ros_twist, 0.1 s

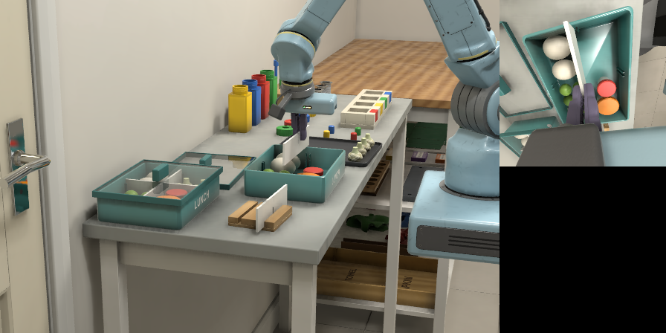R 432 43 106, -1 -20 -98, -100 1 1, 2. Base. Camera 54 1686 516, 27 -92 -28, -96 -28 0

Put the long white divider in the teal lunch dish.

twist: {linear: {x: 0.000, y: -0.001, z: -0.020}, angular: {x: 0.04, y: 0.00, z: 0.00}}
gripper: {position: 0.000}
cmd_vel: {linear: {x: 0.000, y: 0.000}, angular: {z: 0.00}}
